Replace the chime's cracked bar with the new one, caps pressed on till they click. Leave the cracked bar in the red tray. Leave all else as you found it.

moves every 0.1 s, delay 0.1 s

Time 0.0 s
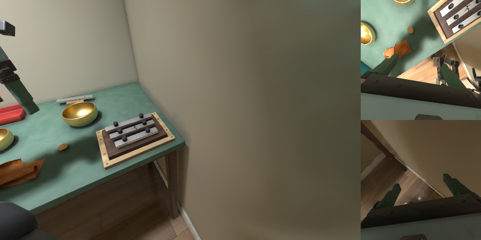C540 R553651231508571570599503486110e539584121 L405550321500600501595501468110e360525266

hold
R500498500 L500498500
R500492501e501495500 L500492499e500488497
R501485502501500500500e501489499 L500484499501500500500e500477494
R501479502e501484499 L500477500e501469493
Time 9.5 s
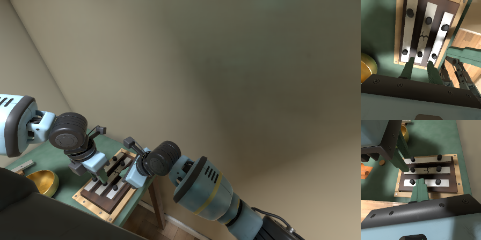C540 R450621322428567519525500597000e549602267 L431621317500600500590500455034e370530289

R491523507e499491507 L499521503
R492524507e499490508 L500519502
R495520504e499493505 L500515500
R498514501e500497502 L500511499500500500466
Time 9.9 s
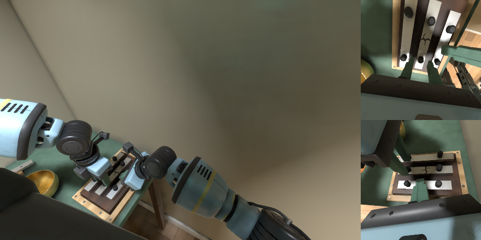C540 R446631324428567519525500597000e548599269 L431630318500600500589500455034e373531293

R500514500e500498501 L500505500
R501517501e500499501
hold
R504518500
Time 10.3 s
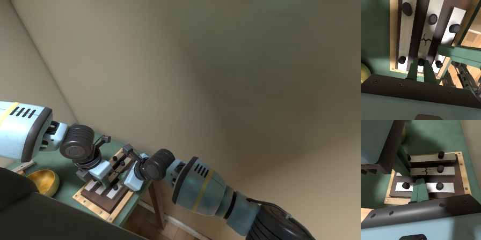C540 R444631325426565520525500597000e548597271 L431632319500600500589500455015e373531295

hold
hold
L500498501
L500494501
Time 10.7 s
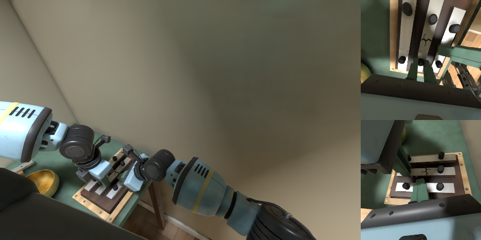C540 R444631325426564519525500597000e548597271 L431632318500600500589500455015e373531294

L501491501
L501488501
L500492501
hold
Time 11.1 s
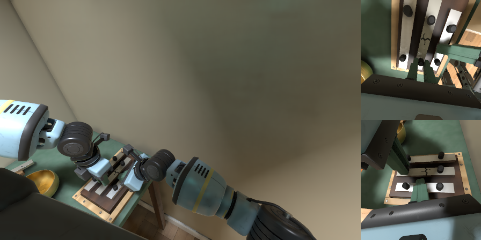C540 R444631325426564520525499597000e548597271 L431628319500600500589500455015e372531293

R504518501498501496500
hold
hold
hold
hold
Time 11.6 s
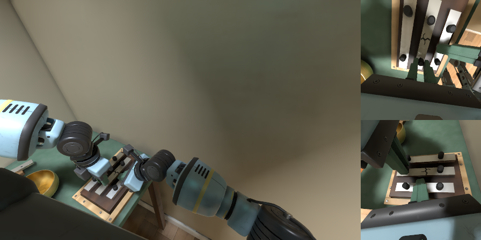C540 R444631325426564520526500597000e549598271 L431628318500600500589500455015e372531293

L499500502
L499500503
hold
hold
hold
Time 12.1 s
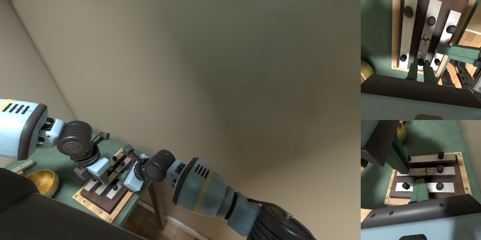C540 R444631325426564520526500597000e549598271 L431628319500600500589500455015e372531293

L494494504
L486489509
L474491516
L464496520
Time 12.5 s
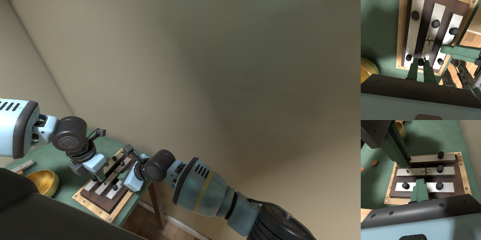C540 R444631325426564520526500597000e548598271 L427625321500600500589500455015e369532289

L461500522
L461503522
L464514521
L470526518
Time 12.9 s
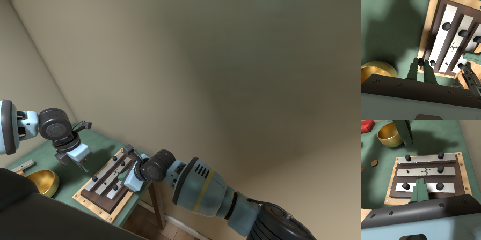C540 R444631325426564520526500597000e549598271 L408626331500600500589500455015e362540279

L481534511
L492533505
L498527502
L500518502
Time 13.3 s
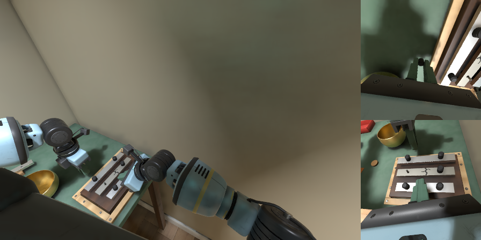C540 R444631325426564520526500597000e549598271 L403640334500600500589500455015e361561275

L500513501
L500511501
L500507501
hold
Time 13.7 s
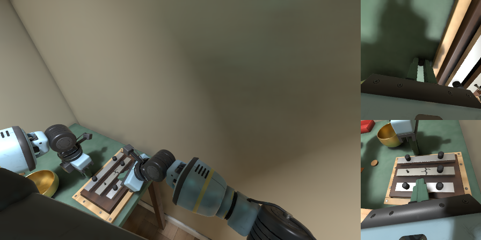C540 R444631325426564520526500597000e549598271 L403644334500600500589500455015e361566274

hold
L499502501
L499501501500500500519
hold
hold
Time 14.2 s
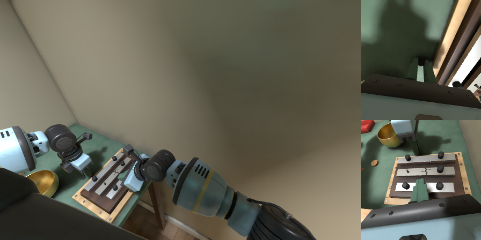C540 R444631325426564520526500597000e548598271 L403644334500600500589500455022e361566274

hold
L500499501
L499489501
L500477501
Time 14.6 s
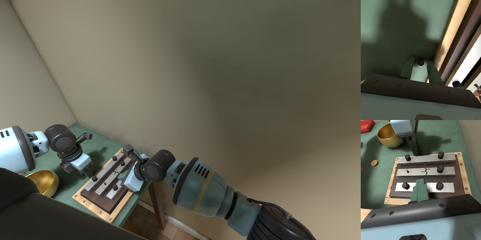C540 R444631325426564520526500597000e549598271 L403642334500600500589500455034e361563274

L504465502e500444513
L508459502e505437515
L513468503e505462511
Re498503500 L519485504e508482513
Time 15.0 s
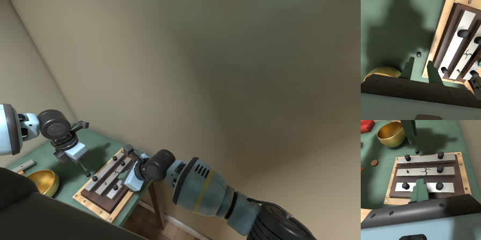C540 R444631325426564520526500597000e548598271 L407626335499600501589501455034e362542279

L522494504e512479521
L524492506e517473523
L534496507
L545500507
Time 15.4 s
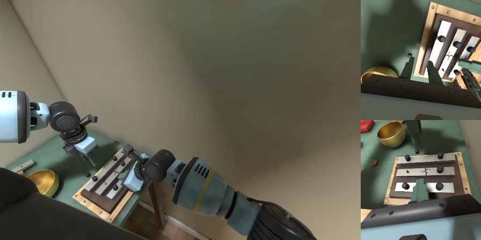C540 R444631325426564520526500597000e549597271 L419623336499600500589501455034e370531290

L549501508
L545502508
L533507506
R503518500 L520511504
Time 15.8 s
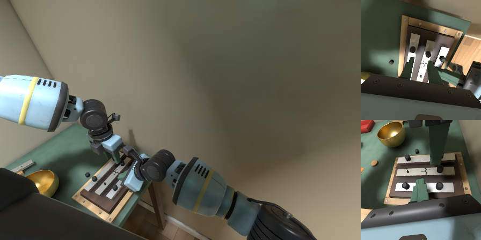C540 R444631325426564520526500597000e548597271 L439624338499600500589500454034e386523305

L509514503
L502514502
L499513502
L498511502
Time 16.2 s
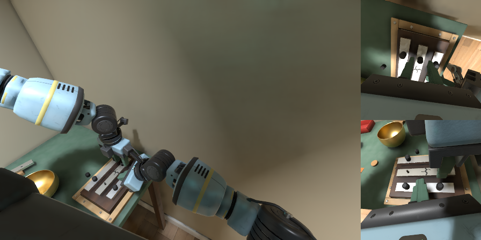C540 R444631325426564520526500597000e549597271 L442629339500600500589500454034e390525309

L499507502
L499503501
hold
L499501501500500500466
hold
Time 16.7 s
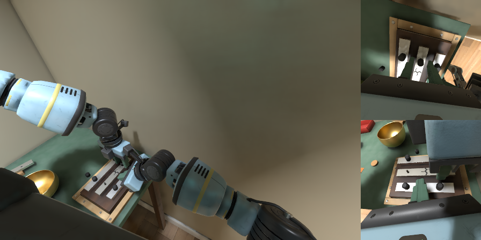C540 R444631325426564520526500597000e548597271 L441632339500600500589500454034e391526309

hold
hold
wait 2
L500497501
L500494501
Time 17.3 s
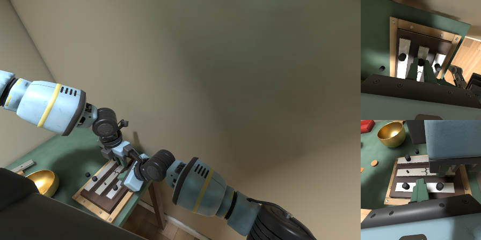C540 R444631325426564520526500597000e549597271 L441632339500600500589500454015e391526309

L500491501
L500489501
L499496501
hold
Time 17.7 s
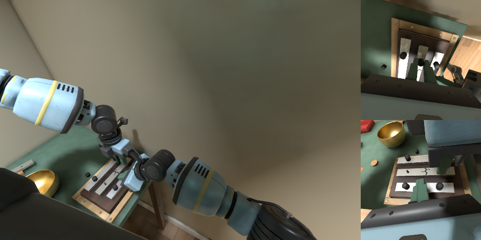C540 R444631325426564520526500597000e548597271 L441628339500600501589500454015e390525308

hold
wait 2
L500501501
hold
L500502501
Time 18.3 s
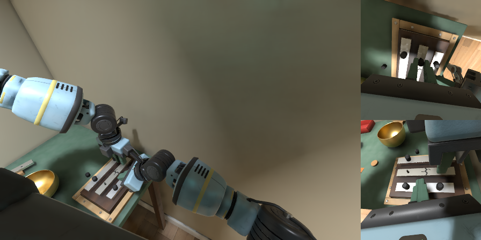C540 R444631325426564520526500597000e548597271 L441628339500600500589500454015e390525308

hold
hold
hold
R506506499 L493494503
R511495497498500496540 L485489505
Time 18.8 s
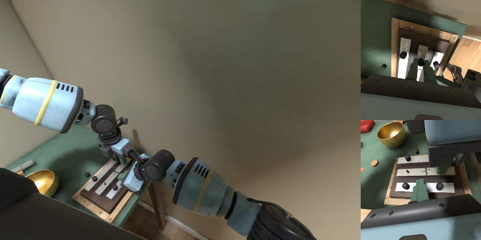C540 R444631325426564520526500597000e549597271 L441628339500600500589500454015e389524307

R521484491499500497540 L472490508
R531474482500500499540 L460494510
R537478479500500500529 L455499511
R534483481 L455504511
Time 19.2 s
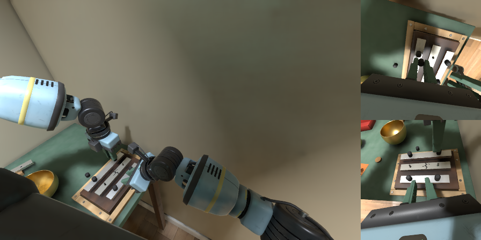C540 R453624320428567520526500597029e559597271 L430624342500600500589500454015e381526300

R525489486 L460515510
R516493491 L466527508
R507497495 L479534505
R502500498 L492534502
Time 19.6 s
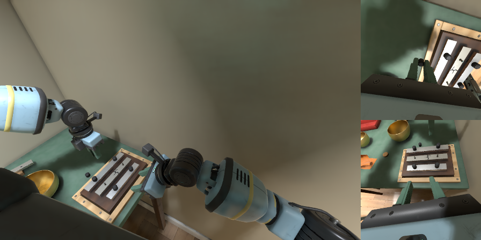C540 R465618314428566520526500597044e572598269 L411632347500600500589500455015e374534296

L499527501
L500519500
L500513500
L500510499
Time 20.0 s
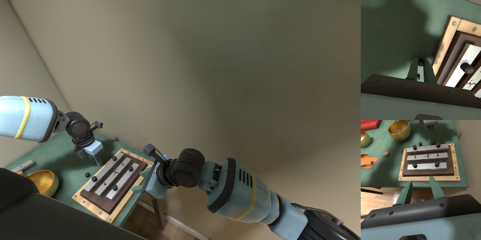C540 R465618314428566519526500597044e572598268 L410642347500600500589500454015e377536299

L500506499
L500503500
hold
hold
hold
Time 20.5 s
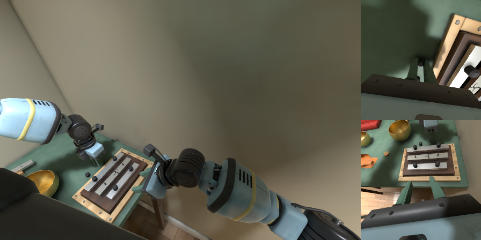C540 R465619314428566519526500597044e572598269 L410644347500600500589500454015e378536301

L500502500
L500500500500500500521
hold
hold
hold
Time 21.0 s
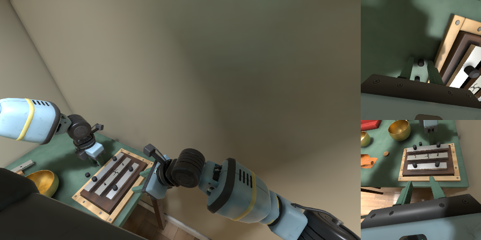C540 R465618313428566519526500597044e572598268 L410644347500600500589500454036e378536300

L500499500
L500490500
L500479499
L502467498
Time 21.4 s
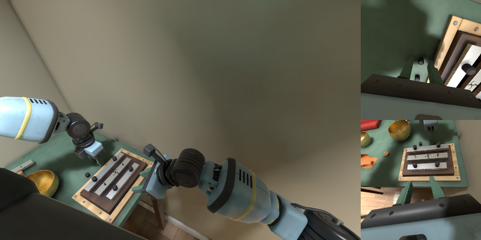C540 R465618313428566519526500597044e572598268 L410639347500600500589500454036e376535298

L506461495
L518465488
L529475480
L536487476
